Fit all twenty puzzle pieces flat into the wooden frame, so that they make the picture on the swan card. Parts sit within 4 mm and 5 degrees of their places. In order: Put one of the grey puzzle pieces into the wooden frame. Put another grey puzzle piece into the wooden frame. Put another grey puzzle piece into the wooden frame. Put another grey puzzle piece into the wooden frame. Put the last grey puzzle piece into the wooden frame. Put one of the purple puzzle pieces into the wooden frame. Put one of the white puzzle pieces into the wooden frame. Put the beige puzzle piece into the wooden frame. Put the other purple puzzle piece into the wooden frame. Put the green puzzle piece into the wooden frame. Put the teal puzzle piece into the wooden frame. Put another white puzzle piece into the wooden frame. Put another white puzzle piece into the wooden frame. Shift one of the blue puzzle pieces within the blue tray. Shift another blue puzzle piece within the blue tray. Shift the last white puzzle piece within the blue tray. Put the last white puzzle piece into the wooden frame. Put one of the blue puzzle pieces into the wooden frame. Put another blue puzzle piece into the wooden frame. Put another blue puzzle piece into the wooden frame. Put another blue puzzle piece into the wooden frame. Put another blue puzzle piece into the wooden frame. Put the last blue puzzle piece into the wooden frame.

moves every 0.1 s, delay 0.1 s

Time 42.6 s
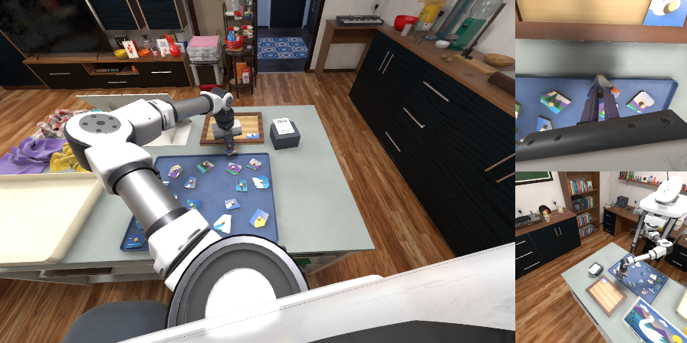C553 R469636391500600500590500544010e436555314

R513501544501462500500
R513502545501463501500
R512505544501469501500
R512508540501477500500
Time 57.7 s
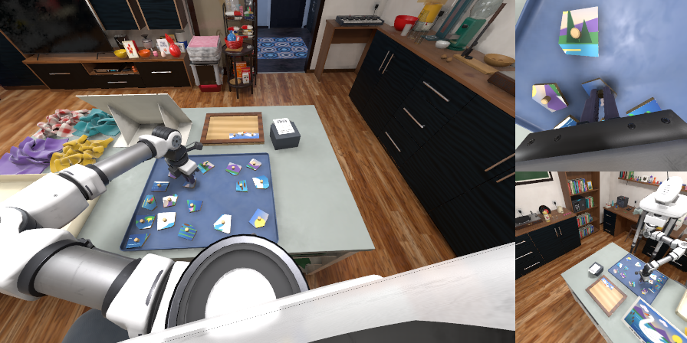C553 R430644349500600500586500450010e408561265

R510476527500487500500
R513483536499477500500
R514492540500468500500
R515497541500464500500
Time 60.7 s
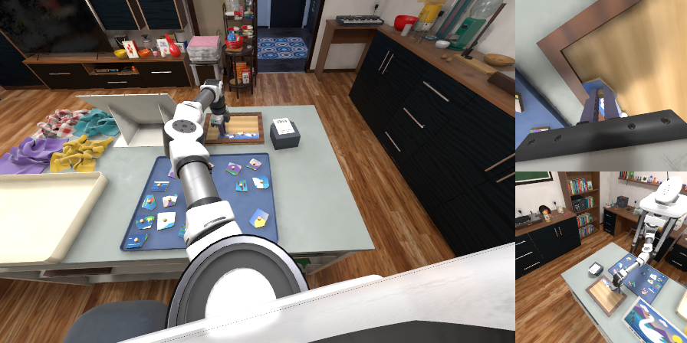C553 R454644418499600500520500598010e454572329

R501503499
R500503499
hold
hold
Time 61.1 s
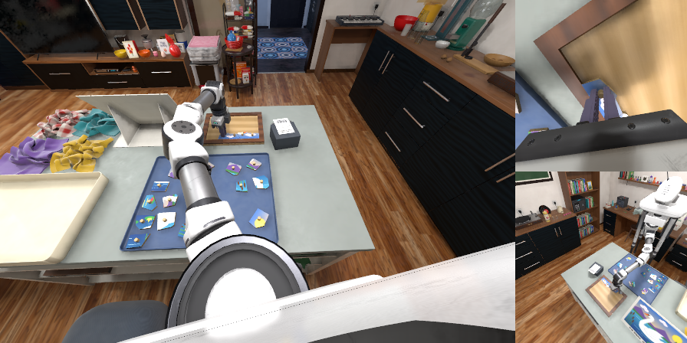C553 R455645418500600501520500598010e454573329

hold
R499500500
R499500500500500500515
R499500500500500500509
hold
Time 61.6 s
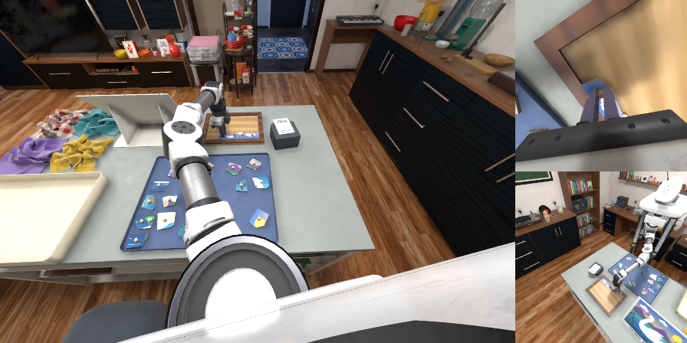C553 R455645418500600500520500598010e454573329

hold
hold
hold
R501498500
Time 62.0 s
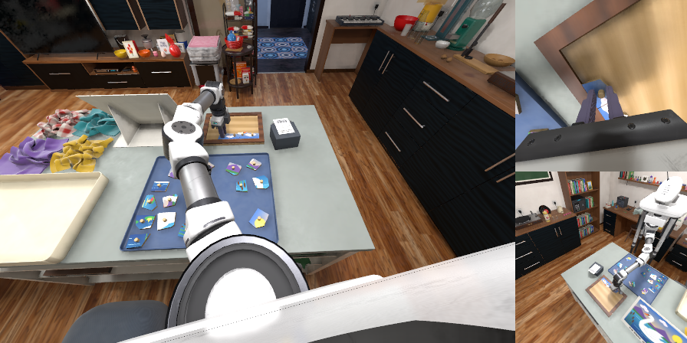C553 R454645418500600500520500598019e454573329

R501491499
R502483495500501499500
R507480481500504499500
R514482465499507499500
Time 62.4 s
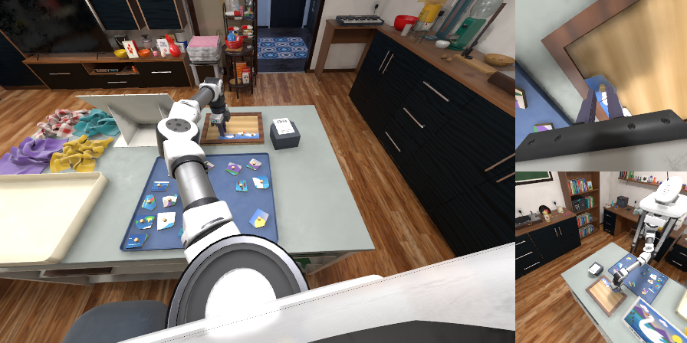C553 R456639414500600500523500597019e448567325

R519489452499512497500
R522495445498516496505
R523499442498518496500
R524500442498519496500
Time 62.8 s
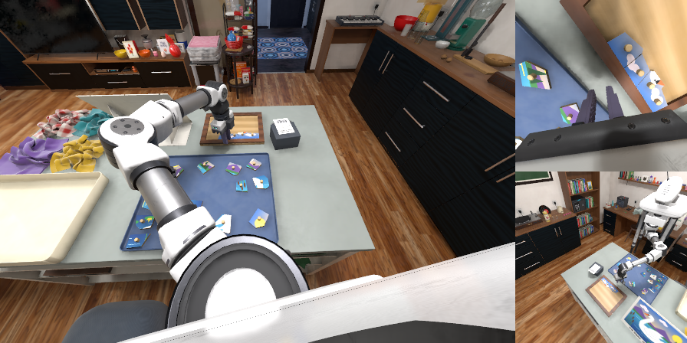C553 R465636392504600499543500590019e432559311

R524500441497519496500
R524500441496519496500
R524500442496519496500e482498475
R524500442497519496500e485499477
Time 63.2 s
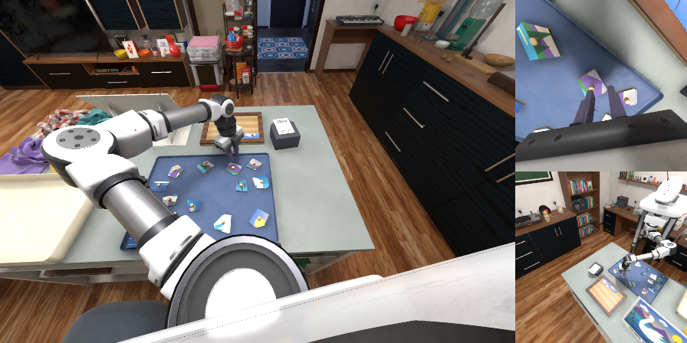C553 R475636370508600494564500577024e425556302

R524500442496519497500e488498480
R524500442496519497500
R524500442496519497500
R524500442496518497500
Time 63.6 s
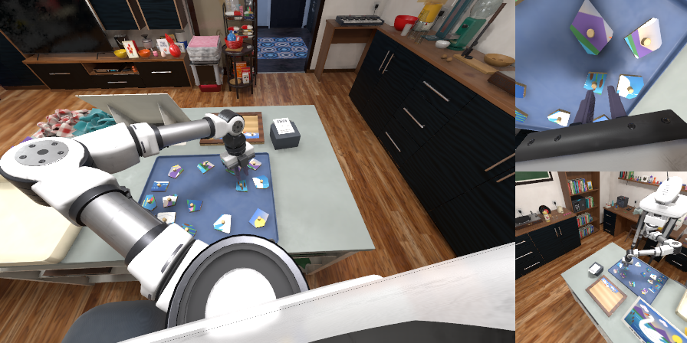C553 R486636342509599486585500553024e418554291

R524500443495518498500
R523500444495518498500
R521501450497514499500
R517503459498510499500
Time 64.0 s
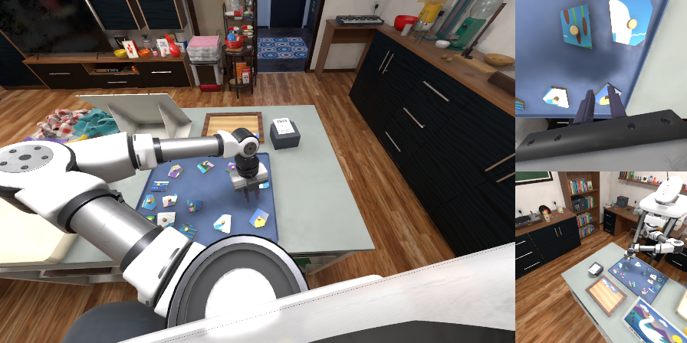C553 R495636320507598479595500533024e417553288

R512505471e499507502
R508506482e499507502
R504505491
hold
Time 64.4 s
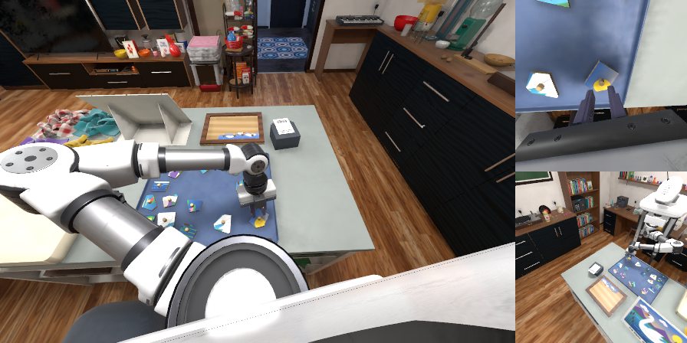C553 R500638309506597478596500527024e417554289

hold
hold
R501505501
R501511501
R501515501
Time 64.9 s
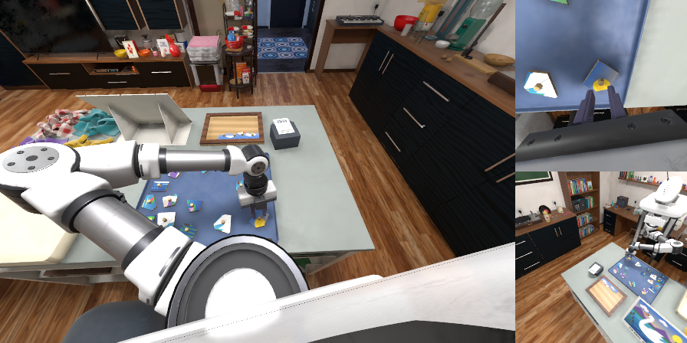C553 R500639309506597478596500527024e418555290

R500516501
R500513501500501500500
R500509500500501500476
R500504500500500500500
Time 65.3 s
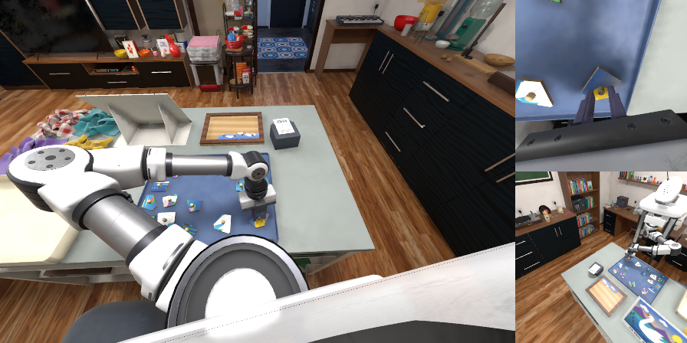C553 R500646310506597477597500526024e418559292

hold
hold
hold
hold
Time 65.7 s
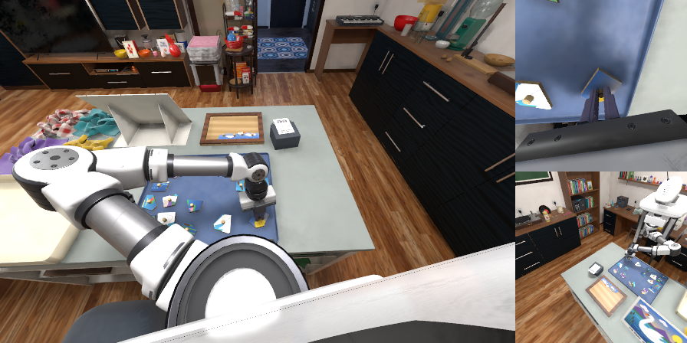C553 R500647310506597477596500526010e418559292

R500499500
R500492500
R499483503500499500500
R492477514500496500500
R485477528500490500500
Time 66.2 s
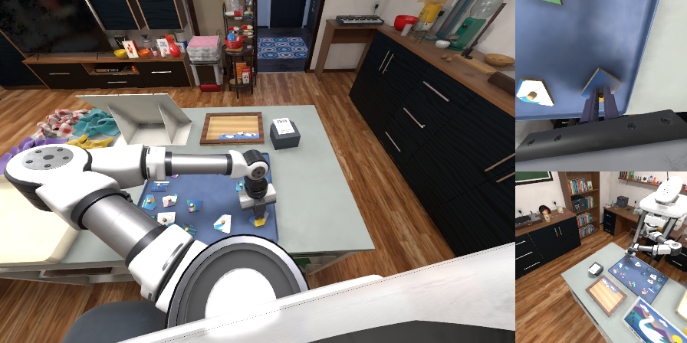C553 R500642311507597478596500528010e417555290

R478485541500480500500
R474493549500472500500
R472498553500468500500
R471500554500467500500e498506499
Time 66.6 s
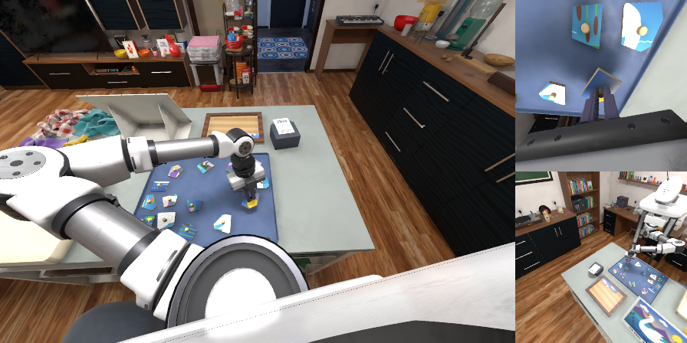C553 R490636329514597481582500557010e416553285

R471501554500467500500
R472501553500467500500
R472500553501467501500
R472500554501467501500
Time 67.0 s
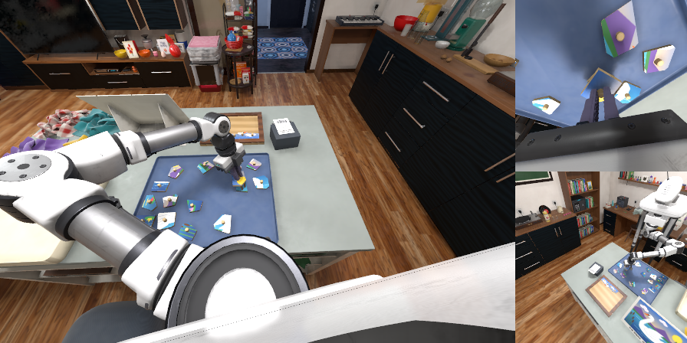C553 R477636353522597489544500590010e416556288

R472500554501466500500
R471501554500466500500
R471501554500467501500
R473501554501467501500
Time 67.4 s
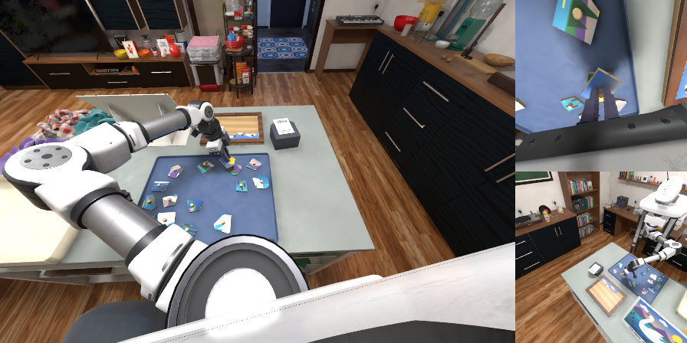C553 R464636376524597500495501600010e420557295

R473501553501467501500
R472500554501467501500
R472501554500467501500
R473502552500469501500
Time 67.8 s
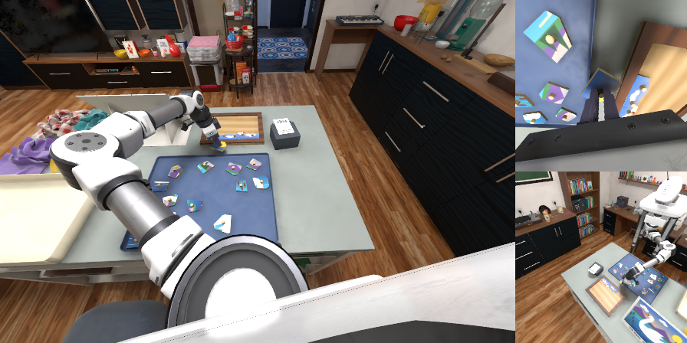C553 R453636396521597511453500588010e425559304

R477505545501477501500
R482507537501485501500
R488511524
R495512513
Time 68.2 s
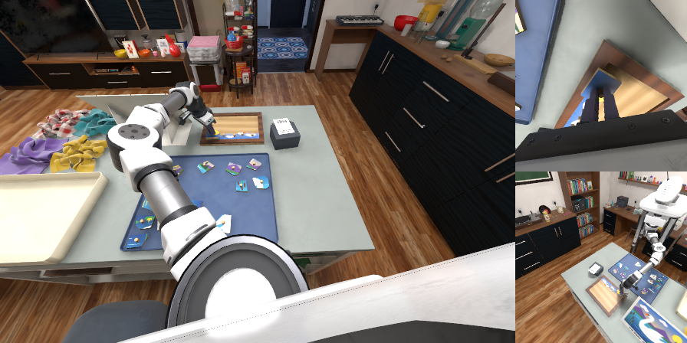C553 R442638416516597517425501566010e437566317

R499509505
hold
R501501500500500500500
hold
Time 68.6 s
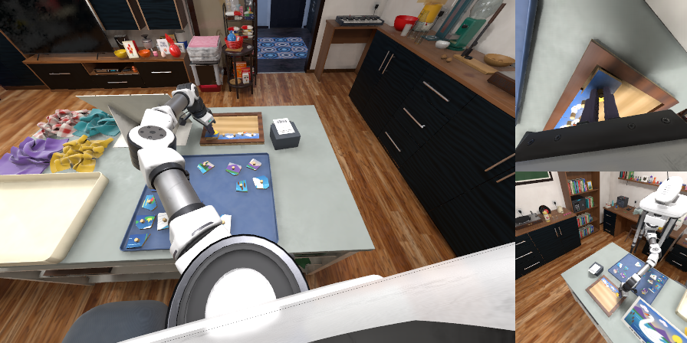C553 R440641419515597518424500565010e440569320

hold
R500501500
R500502501500499500500
R500503501
R500504501
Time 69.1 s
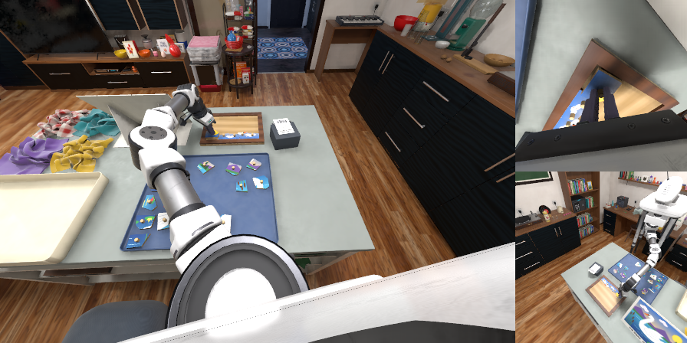C553 R441642419515597518423500564010e441570320

R500503500
R500503499
R500503498
R500504497
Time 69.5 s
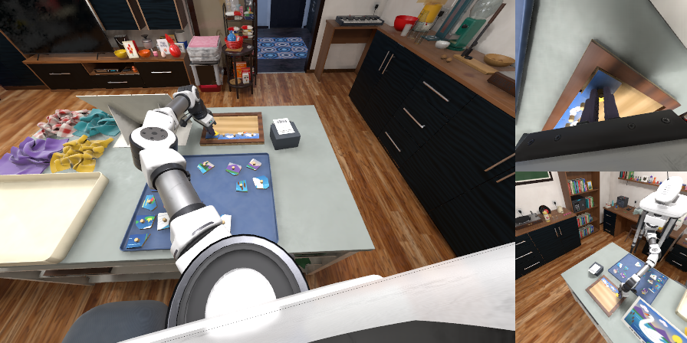C553 R440643419515597518423500564010e440570320

R500503497
R500502499
R500502499
hold
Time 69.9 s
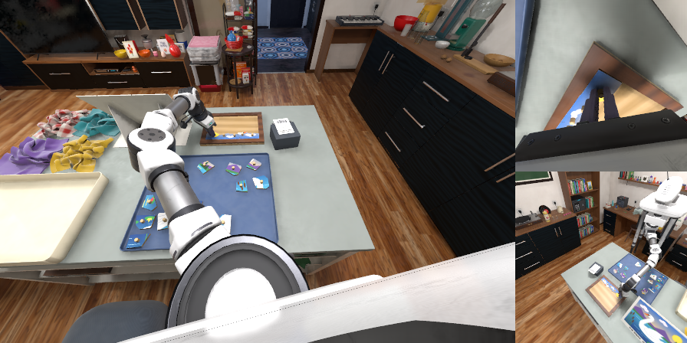C553 R441645418515597518424500564010e439570320

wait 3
R499500499500500500515
R499500499500500500509
hold
hold
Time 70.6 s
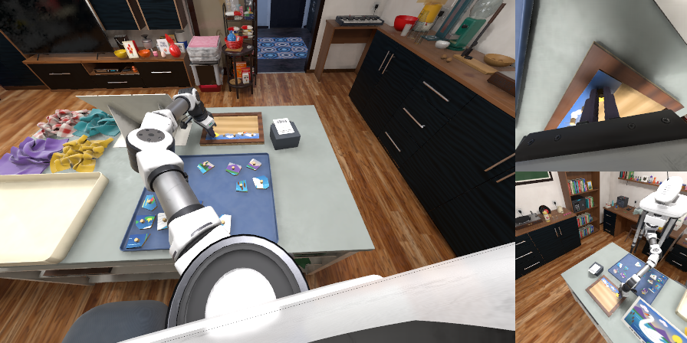C553 R440645418515597518424500565017e439571319

hold
hold
R501498500
R501492499
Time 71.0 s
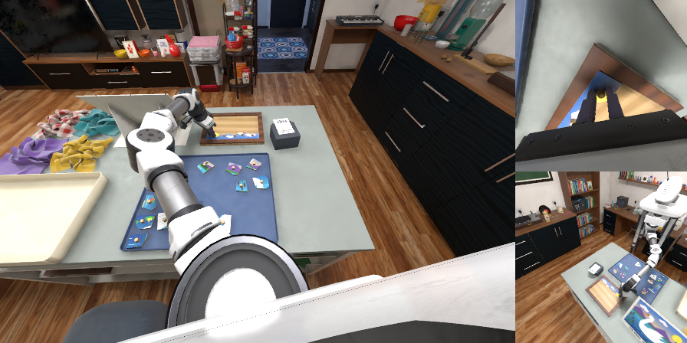C553 R441645418515597518424500565019e439570319

R502485496
R509481484498503502500
R518483471496506504505
R524489459492511507500e487474482
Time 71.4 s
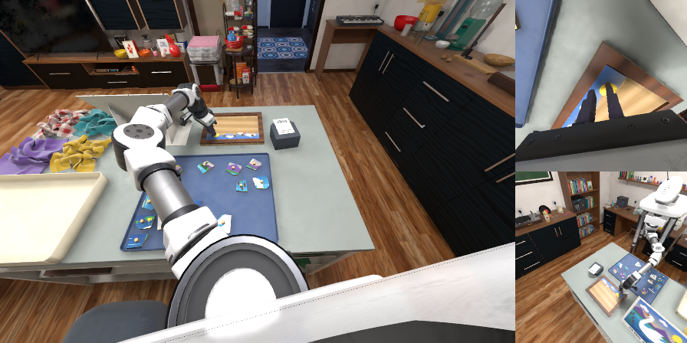C553 R444638413513598516426499567019e436565316

R529495451489516510503
R531499449489518513500
R531500449489518514500
R530500448490517514500
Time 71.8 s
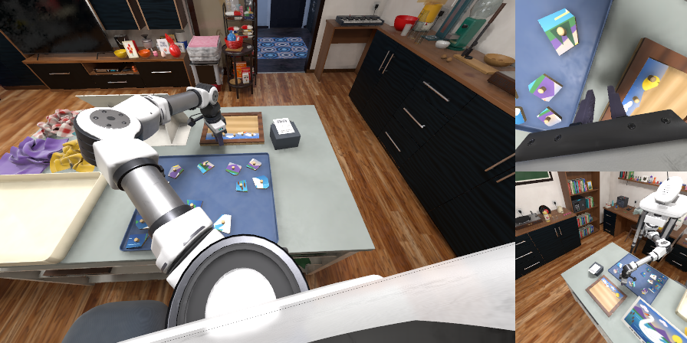C553 R456636393499600501443499582023e433553310

R529501450491516514503e506480497
R525502456494513511500e499496497
R521503465496509507500e496502497
R515506475497504504500e498502499
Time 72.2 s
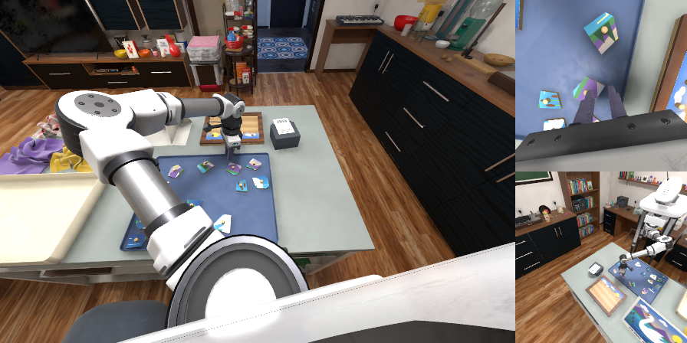C553 R468637373480598493462499592025e434544308

R510507484
R505505492
hold
hold
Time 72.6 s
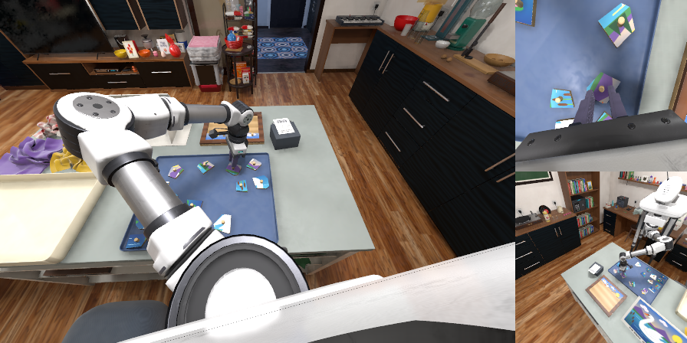C553 R471639367478597491463500593025e434545308

hold
R500505500
R500510500
R500514500
R500515500
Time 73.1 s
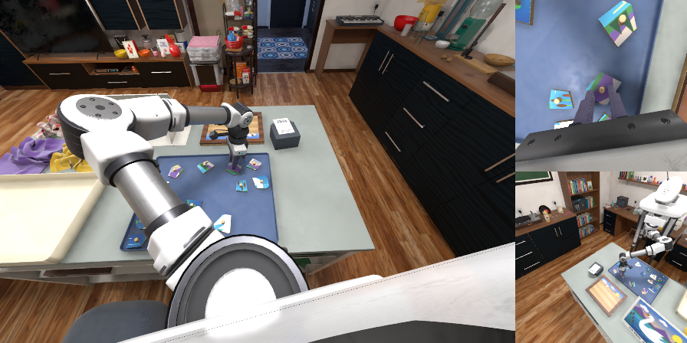C553 R471642367478597491463500593025e434547309

R500513500
R500509500501501500475
R500504500
R500501500500500500500
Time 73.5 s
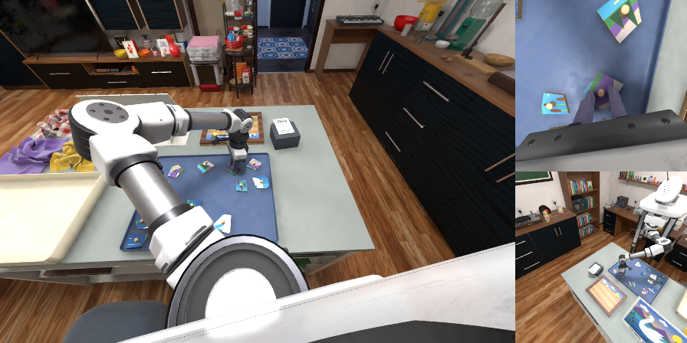C553 R471646367478597492464500593025e434549310

hold
hold
hold
R500498500
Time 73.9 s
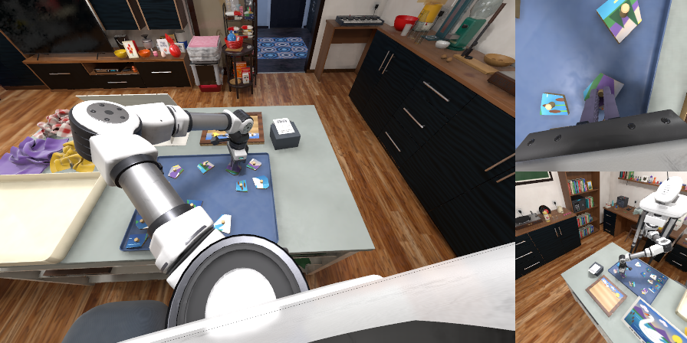C553 R471647367478597492464500593010e434549310

R501490500
R501482503500502500500
R504478515500510500500
R508480527500520500500
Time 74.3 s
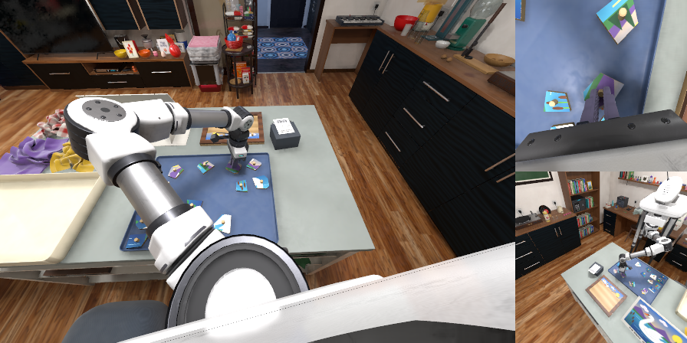C553 R472642367478597492465500594010e434547309

R510487532500530500500
R509494530500536500500
R509498528500539500500
R508499527501539500500
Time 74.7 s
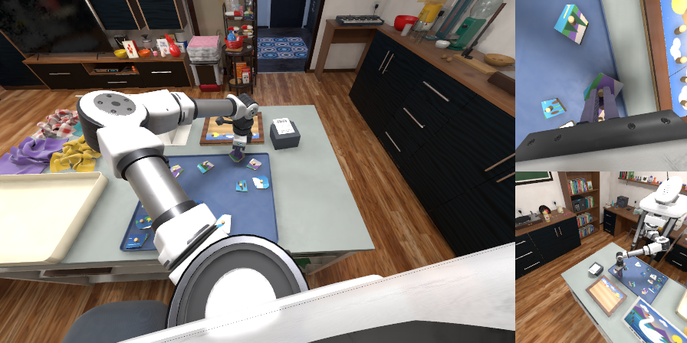C553 R476636381476597503513501599010e439548314

R508500527501539500500
R509500527500540500500
R508500527500540500500
R508500526501539500500
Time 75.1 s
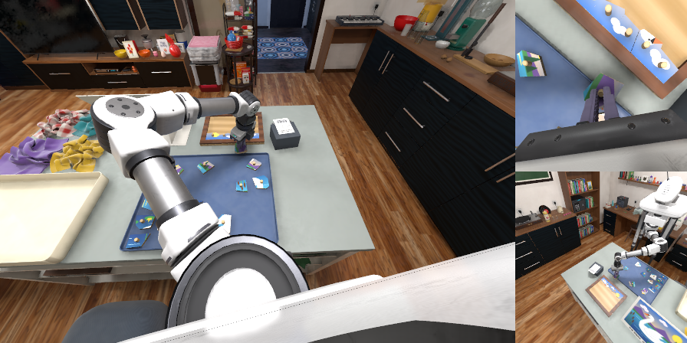C553 R479636393482597515567501574010e439552316

R508500526501539499500
R508500527500539499500
R508500527500539500500
R509500527501540500500
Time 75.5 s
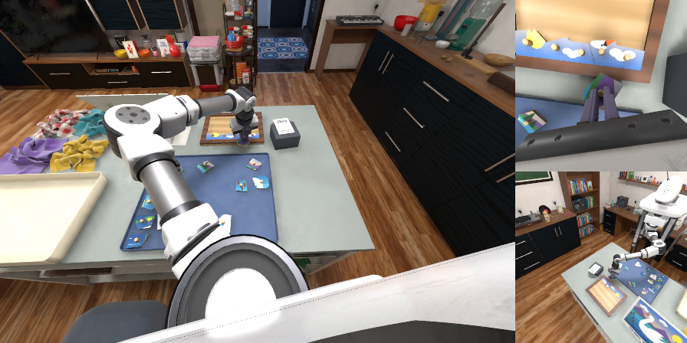C553 R483636405495597522597500525010e440558318

R508500526501540500500
R508500527501539500500
R509500528500539500500
R509501528500539500500
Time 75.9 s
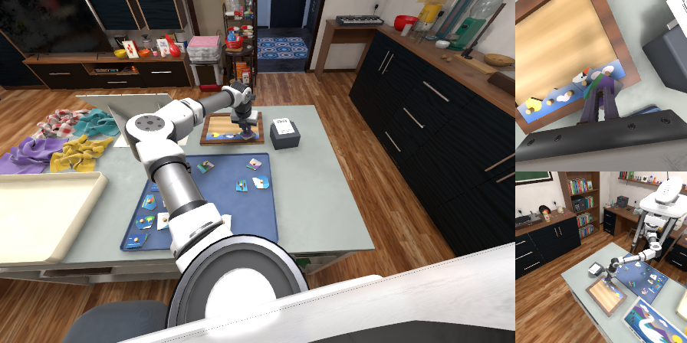C553 R486636417508597522594500466010e446567324

R509503531501535500500
R510506533501528500500
R508510524501517501500
R505513514
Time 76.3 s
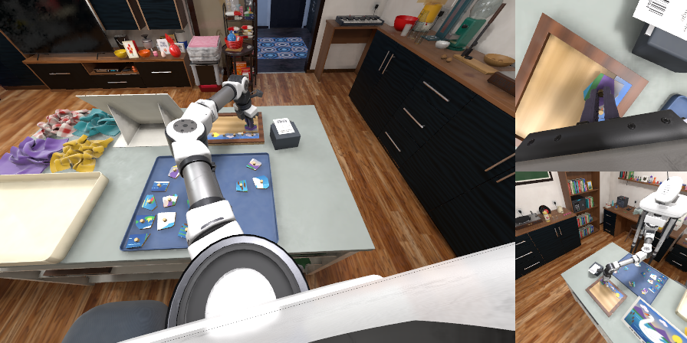C553 R490637429518597516570499429010e460573332

R501508506
R500503502500500500500
hold
hold
